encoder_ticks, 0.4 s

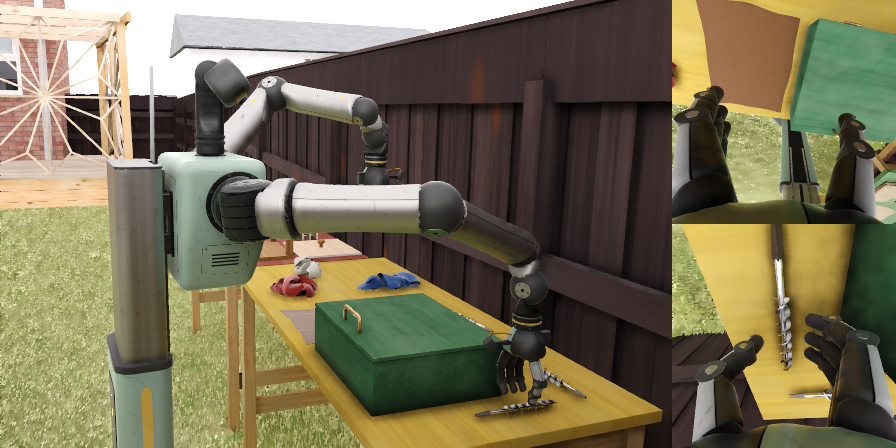R joints 98 40 -125 66 -64 16 34, 623 -401 46, 1 -1 -100, 10 99 -1, 47, tips 0 -33 145, 23 32 146, 0 32 146, -23 32 146. L joints 137 21 -125 95 -72 42 -113, 542 141 337, 0 0 -100, 0 -100 0, 126, tips 0 76 145, 23 -74 147, 0 -74 147, -23 -74 147. Torso joints 748. Base. Camera -266 -1381 634, 41 90 -18, 91 -41 1
3159,2506,628,2804,1320,2232,2437,47,0,-33,145,23,32,146,0,32,146,-23,32,146,3607,2286,628,3131,1233,2521,767,126,0,76,145,23,-74,147,0,-74,147,-23,-74,147,748,0,0,2048

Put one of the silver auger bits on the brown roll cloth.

3143,2503,631,2796,1329,2229,2442,48,0,-34,145,23,32,146,0,32,146,-23,32,146,3607,2286,628,3131,1233,2521,767,126,0,76,145,23,-74,147,0,-74,147,-23,-74,147,748,0,0,2048
